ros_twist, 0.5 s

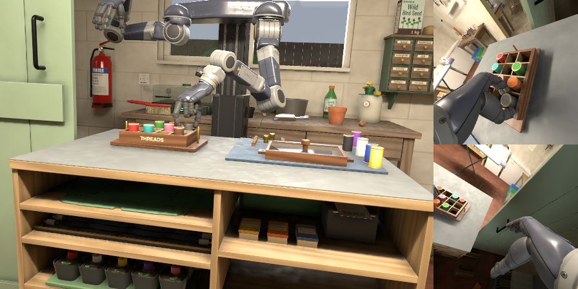R 405 -311 1279, 0 0 -100, 100 0 0, 96, tips 15 -12 123, 21 106 124, 4 106 125, -13 107 122, -28 104 102. L 547 84 964, 0 0 -100, -81 58 0, 39, tips 15 -20 124, 24 -74 126, 6 -73 125, -10 -40 62, -21 -40 56. Base. Camera 1576 576 1115, -92 -35 -18, -36 93 5

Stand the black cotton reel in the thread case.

right_twist: {linear: {x: 0.000, y: 0.000, z: 0.000}, angular: {x: 0.00, y: 0.00, z: 0.00}}
right_gripper: {position: 0.096}
right_thumb: {thumb_x: 0.000, thumb_y: 0.000, thumb_z: 0.000}
right_index: {index_x: 0.000, index_y: 0.000, index_z: 0.000}
right_middle: {middle_x: 0.000, middle_y: 0.000, middle_z: 0.000}
right_ring: {ring_x: 0.000, ring_y: 0.000, ring_z: 0.000}
right_little: {little_x: 0.000, little_y: 0.000, little_z: 0.000}
left_twist: {linear: {x: -0.015, y: 0.057, z: 0.095}, angular: {x: -0.01, y: 0.00, z: 0.07}}
left_gripper: {position: 0.039}
left_thumb: {thumb_x: 0.000, thumb_y: 0.000, thumb_z: 0.000}
left_index: {index_x: 0.000, index_y: 0.000, index_z: 0.000}
left_middle: {middle_x: 0.000, middle_y: -0.002, middle_z: 0.000}
left_ring: {ring_x: 0.000, ring_y: 0.000, ring_z: 0.002}
left_little: {little_x: -0.001, little_y: 0.000, little_z: 0.003}
cmd_vel: {linear: {x: 0.000, y: 0.000}, angular: {z: 0.000}}
